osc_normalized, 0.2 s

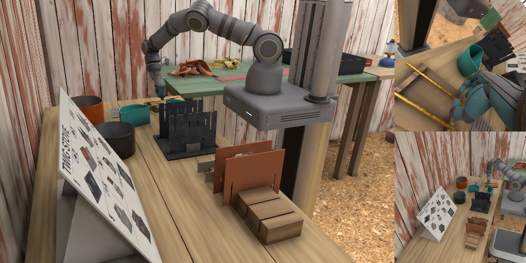R 373 -314 51, 2 -19 -98, -9 98 -19, 9, tips 15 24 90, 15 55 92, 5 37 62. Base. Camera 717 997 497, -34 -85 -41, -93 36 3

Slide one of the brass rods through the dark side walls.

[-0.033, 0.022, -0.033, 0.000, -0.001, 0.159, 0.77, 0.000, 0.000, 0.000, 0.000, 0.000, 0.000, 0.000, 0.000, 0.000, 0.000, 0.000, 0.000]
